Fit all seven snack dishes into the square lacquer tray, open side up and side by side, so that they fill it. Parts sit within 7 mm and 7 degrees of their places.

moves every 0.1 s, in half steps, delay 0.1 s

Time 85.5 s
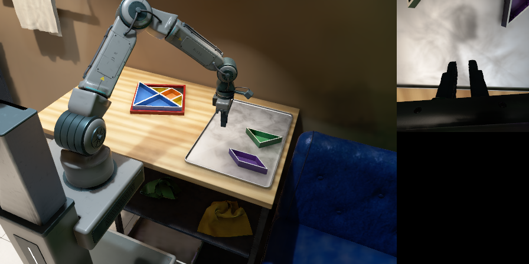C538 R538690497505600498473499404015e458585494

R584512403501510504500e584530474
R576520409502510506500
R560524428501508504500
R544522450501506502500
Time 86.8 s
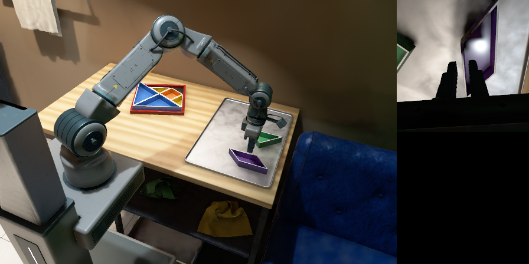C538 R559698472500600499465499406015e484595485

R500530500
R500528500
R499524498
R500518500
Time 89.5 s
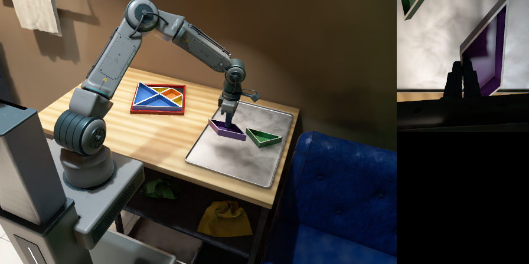C538 R537689500500600499472499404003e461586494

R412500607500490500500
R412498607500490500500
R412498605500490500500
R412498605500490500500e438514524
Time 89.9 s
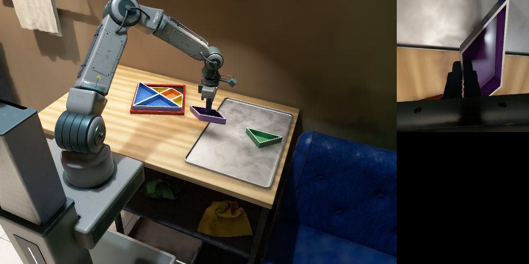C538 R518689523500600499479499402003e446585499

R412500607501490502500e441520526
R412500607501492502500
R412500607500492500500
R412500607502490499500
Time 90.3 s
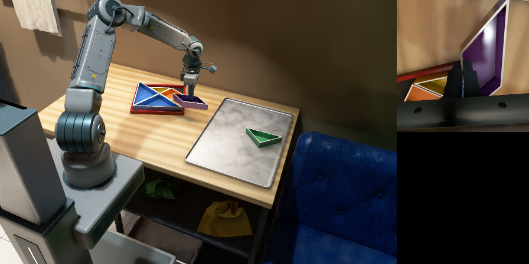C538 R500689545500600499486499401003e434589505

R414498606502490499500
R414498604500490500500
R414500604500490500500e467550528
R412504607500490500500
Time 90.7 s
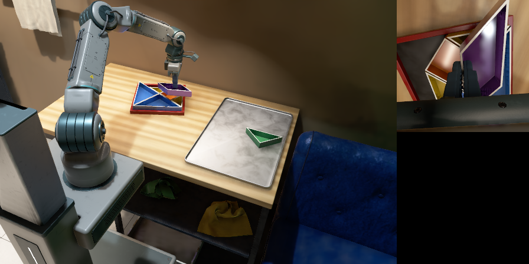C538 R481689568501600499493499400003e425596509

R415514602500490500500
R424522595502492499500
R441526576502494501500
R457524554502494501500
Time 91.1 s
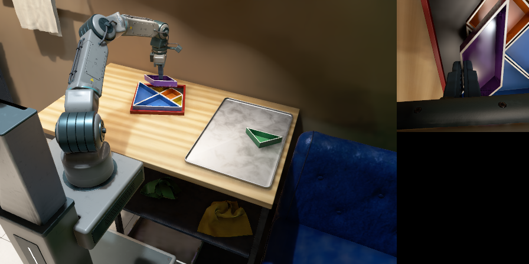C538 R463692590501600498500498400003e422610516

R477516530
R491508513
R499504502500500500500
hold
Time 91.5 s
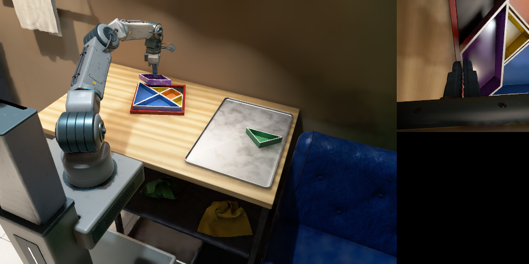C538 R457696598501600499503499400003e423617519

hold
hold
R502500499498500501500
R502504499496502499500
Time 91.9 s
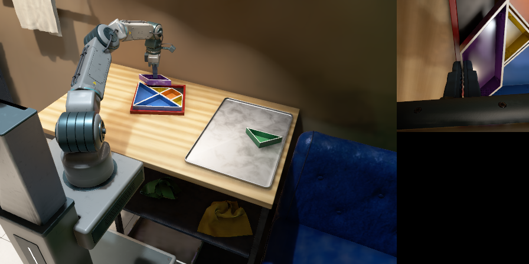C538 R457696598501600499503499400003e423617519

R502510499
R502512499
R499514498
R500516500
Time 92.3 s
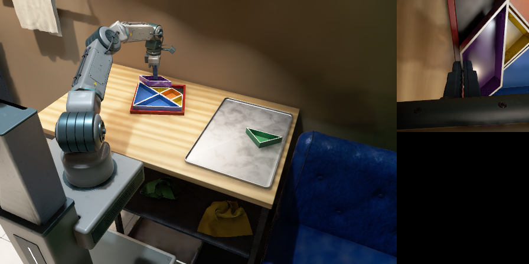C538 R457698598501600497502497400003e424620520

R500520500
R502522499
R499522498
R500520500
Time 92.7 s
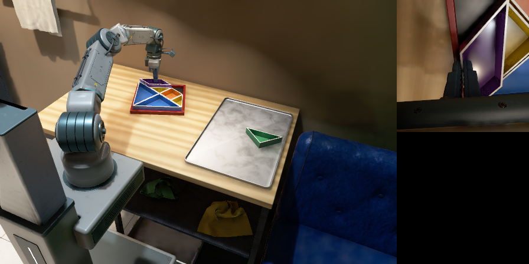C538 R457703598501600497502497400003e424621520

R500516500
R500510500
hold
R500500500
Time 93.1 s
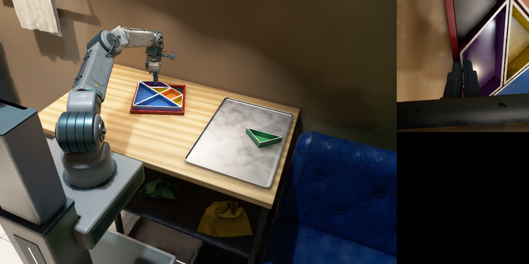C538 R457706598501600497502497400003e424623521

R500500500
hold
R500500500500500500513
hold
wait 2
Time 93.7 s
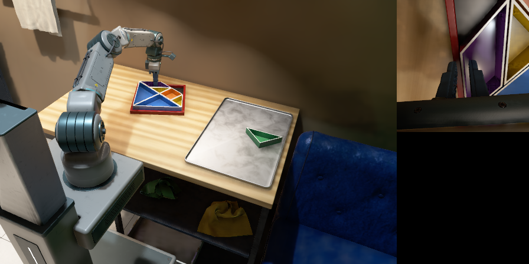C538 R457706598501600497502497400016e424623521

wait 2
R499494498
R499484498
R500462500
R502444499
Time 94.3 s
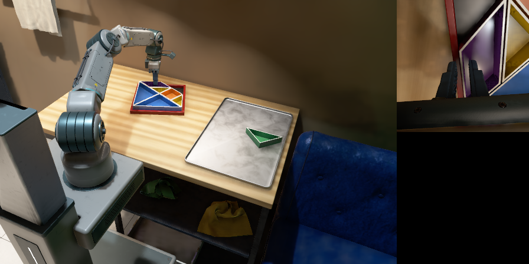C538 R457704597501600497502497400016e424622520

R508436493500502500500e497468488
R518440484500506500500e494464485
R538460466499512498500
R562478447499518496500
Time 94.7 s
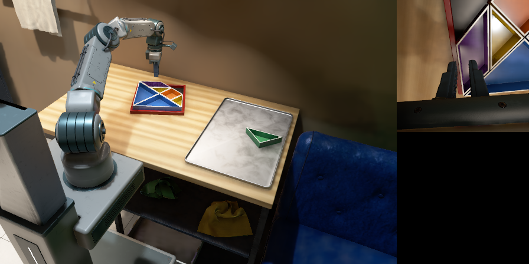C538 R459691595501600498499498400016e423616518

R583492428500524494500
R594498416500528494500
R600500408498530494500e512464484
R604500407498530494500e518474489
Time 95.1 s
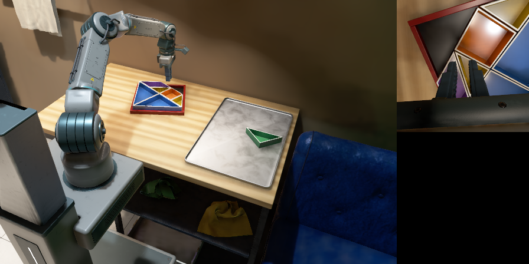C538 R477689579504600497481498402016e424606514

R605502409498530494500
R605500409498532492500
R602500408498532492500
R602500408496530493500
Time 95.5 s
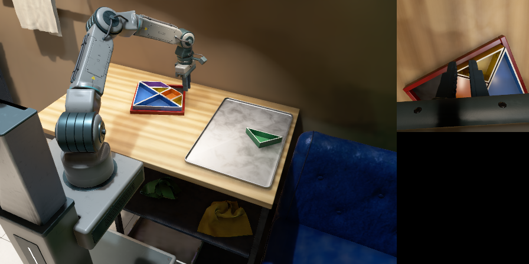C538 R500689560508600495459499409016e429600512

R604500407496530495500e547502497
R604500407496530495500e551508498
R602500408496532495500e555510496
R602500408496532493500
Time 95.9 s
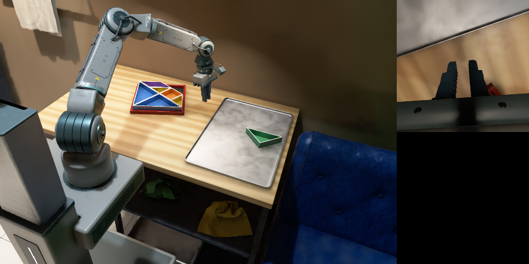C538 R522689540510599490439499421016e439600511

R602500408496530493500
R602500408494530495500
R602500406494530495500
R602506406494530495500e579534485
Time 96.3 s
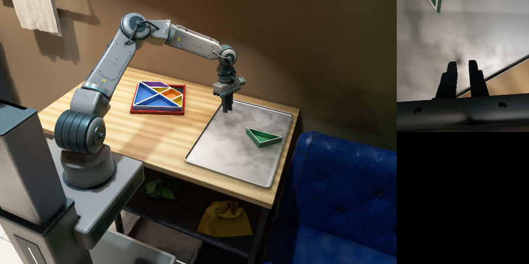C538 R543689520511598484423499437016e454603509

R597512411496530495500e580540483
R591520417495528497500e579546479
R572522433495522497500
R551522452497516497500
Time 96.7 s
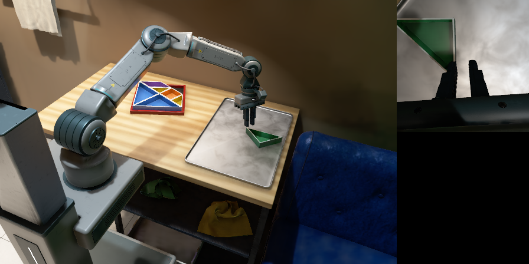C538 R563692502510597478411499455016e471611505

R528516475
R512508490
R504502499500500500500
R500500500
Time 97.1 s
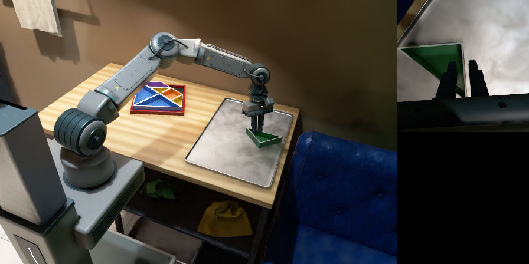C538 R569695497510597477409500459016e478615502

hold
hold
hold
hold
R500512500
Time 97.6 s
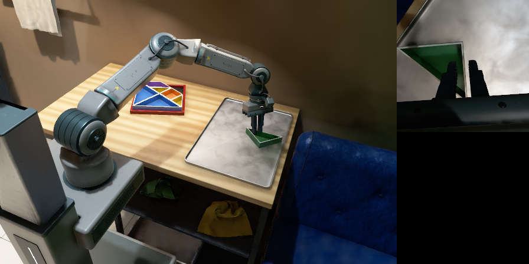C538 R569695497510597477409499459016e478616502

R498524501
R498532501
R500532500
R500528500
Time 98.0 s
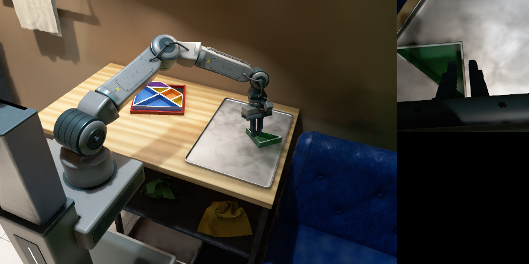C538 R568701497510597477409499459016e479618503

R500524500
R500518500
R500512500
R500504500
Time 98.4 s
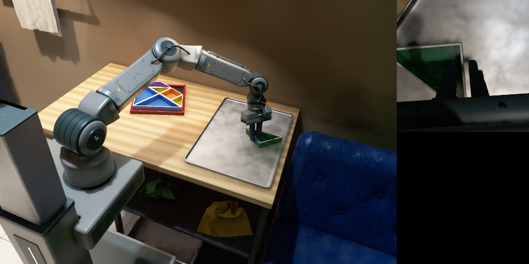C538 R569705497510597477409499459016e480620503

hold
R500498500502500499484
R500500500
hold
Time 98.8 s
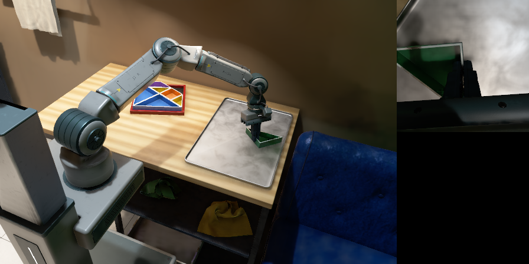C538 R569705497510597478409500459002e480620503

hold
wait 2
R500494500
R500484500
R500462500
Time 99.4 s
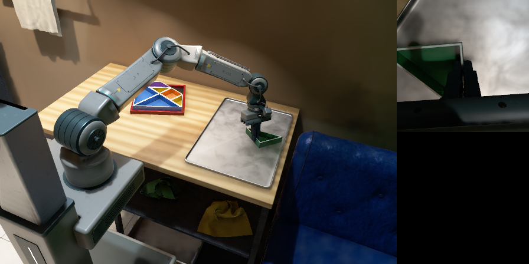C538 R568705497510597478409500459003e480620503

R500442500
R496432501499498498500
R493436506499494498500
R483454522500484500500e471474506
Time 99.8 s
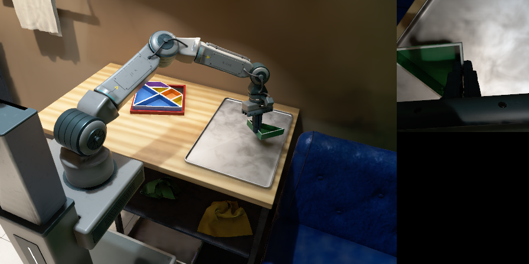C538 R568693497511597478409500458003e478614502

R473476535498472501500
R461490551498456501500
R450496565500446500500
R443498571502442499500
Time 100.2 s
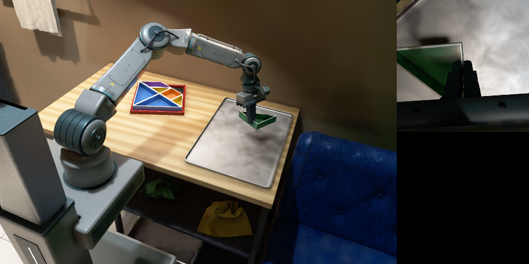C538 R562688506515597481423500437003e470608504

R440500574500440500500
R442500573500438500500
R442498573502438499500
R440498574502438499500e456470498
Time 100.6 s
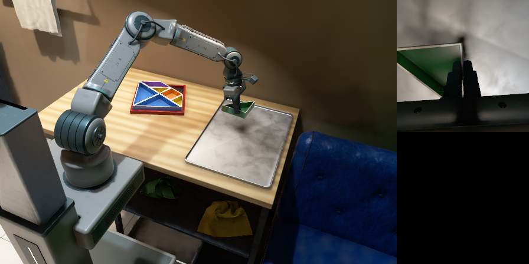C538 R549689521522597489458500409003e458600506

R441498576500440500500
R439500576500440500500
R440498574500438500500
R440498572500438500500
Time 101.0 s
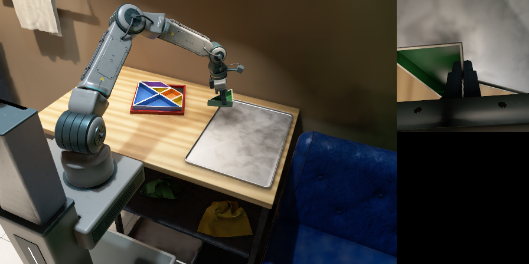C538 R536689537524597500502500400003e450595505

R438498574501440502500
R438498574502440501500
R440498574502438499500
R438498574502438499500
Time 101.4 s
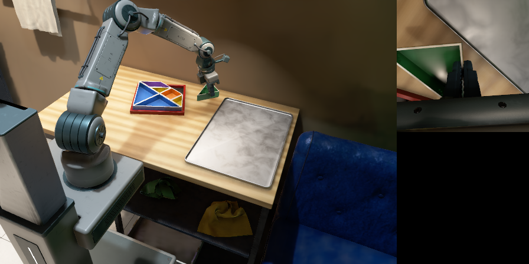C538 R523688553521597511546500411003e447590503

R438498572500438500500
R438498572500440500500
R438498572500440500500e500510508
R435502571500438500500e501514512
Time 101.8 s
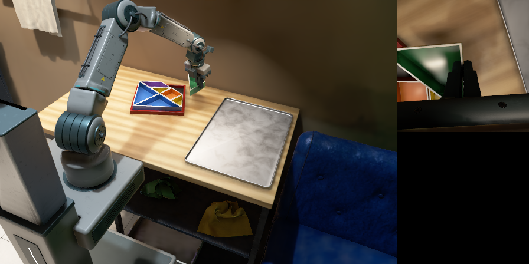C538 R510688569514597519581500441003e447589502

R435504571500438500500
R440512567500442500500
R445520562501446502500
R454526551501456502500
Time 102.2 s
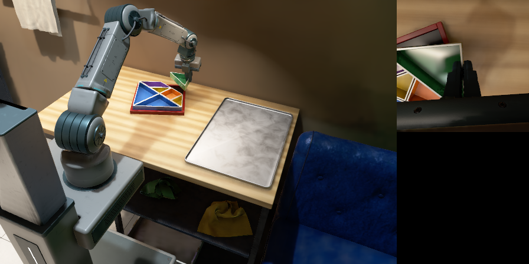C538 R497690584504597523598500482003e447594505

R469524536502468499500
R483518520502482499500
R492510507
hold
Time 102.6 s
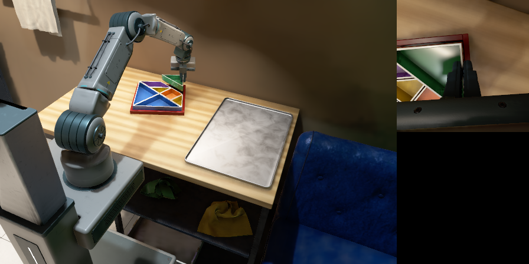C538 R491695590500597524600500502003e449600508

hold
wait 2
R502502499499498502500
R502506499
R502510499499500502500
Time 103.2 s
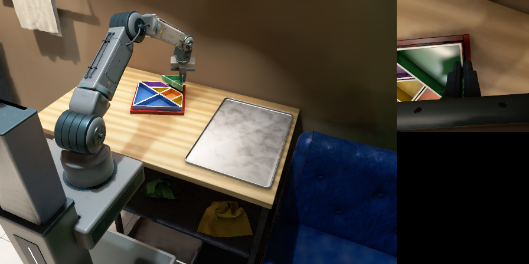C538 R490696590499597523600501502003e450600509

R498510501
R498514501
R500518500
R499522498
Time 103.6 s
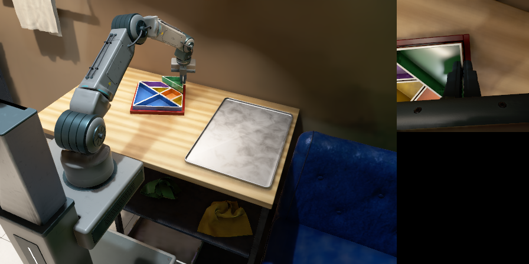C538 R491698590498597523600502502003e451602509

R500522500
R500522500
R500520500
R499516498
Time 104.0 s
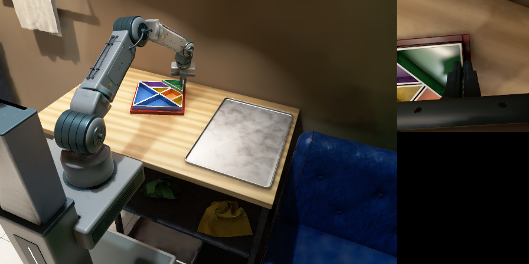C538 R491703590498597523600502502003e451604510

R500510500
hold
hold
hold
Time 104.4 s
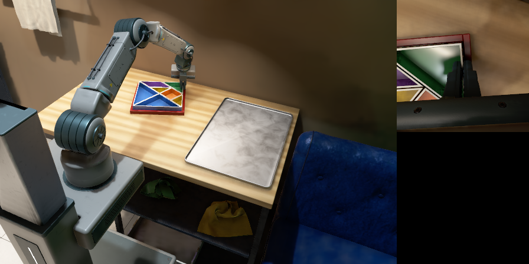C538 R491706590498597523600502502003e452606511

R500500500500500500513
hold
hold
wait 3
R499496498
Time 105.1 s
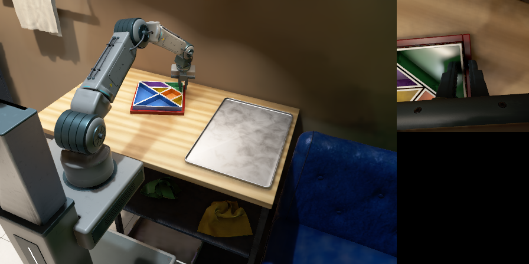C538 R491706591498597523600502502016e452606511

R499490498
R500476500
R500462500
R499448498
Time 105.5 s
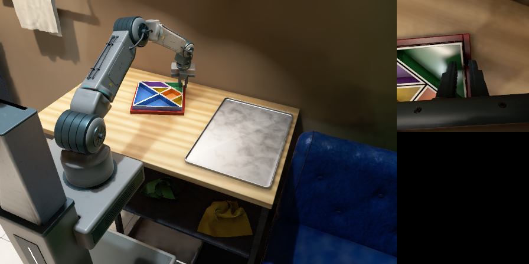C538 R491702590498597523600502502016e452604510

R498440492498500501540
R492436481496500499540
R489436468494500500540e473456479
R481436449489500499525e467446472
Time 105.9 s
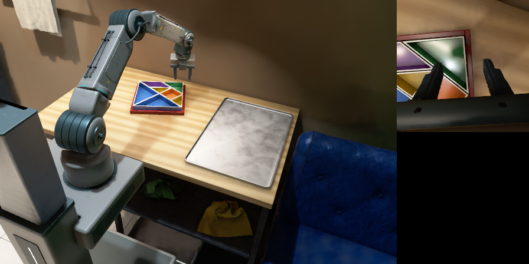C538 R490689588498598521600501502066e450597507

R474438433485500498500e465438464
R470442419483500499500e463436459
R469452415481500499500
R470470419483500499500
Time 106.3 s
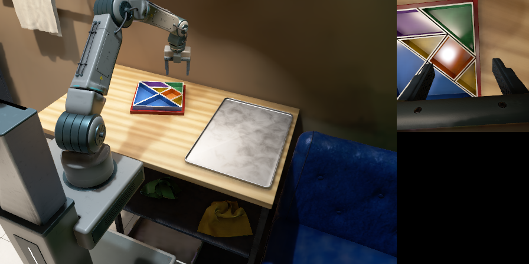C538 R484677573499599511600501502080e442584500

R474484431485500498500
R481494449487500500500
R488498466492500500500
R495502483
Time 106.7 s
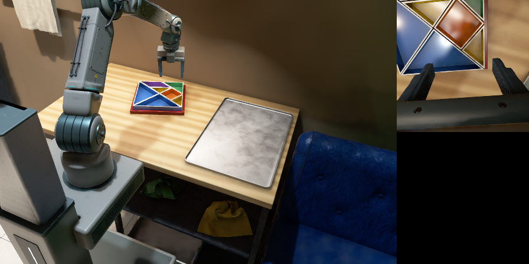C538 R479673560500600501600500502080e436576493

R498500492498500499500
R499500498
hold
hold
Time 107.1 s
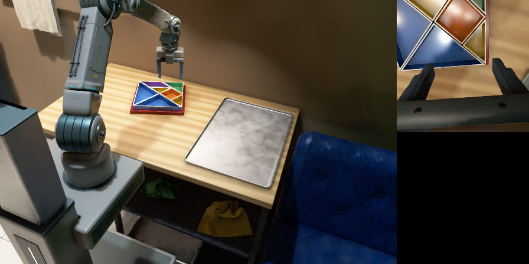C538 R479673558500600500600500502080e436575492

hold
hold
hold
hold
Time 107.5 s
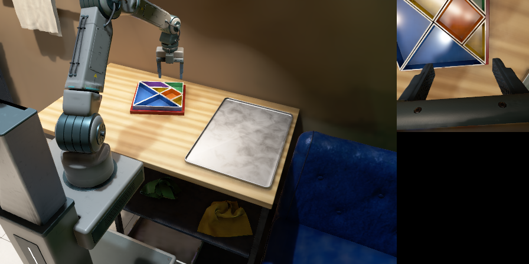C538 R479673558500600500600500502080e436575492

hold
hold
hold
hold
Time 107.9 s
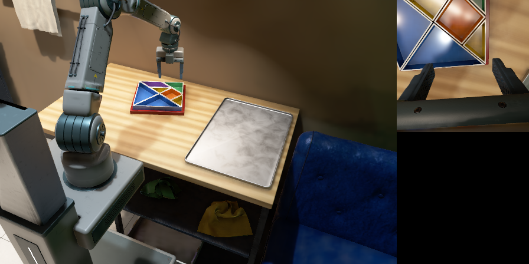C538 R479673559500600500600500502080e436575492

done
